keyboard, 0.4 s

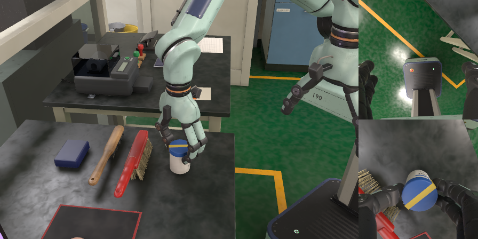R -5 567 717, 0 100 0, 74 0 -68, 45, tips 0 -34 176, 15 33 178, -15 34 178. L 294 396 576, 0 100 0, -61 0 79, 152, tips 0 92 177, 15 -91 178, -15 -91 178. Camera 1442, -1 55 84, 100 1 0

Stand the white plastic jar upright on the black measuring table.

R> f8 k2 x15
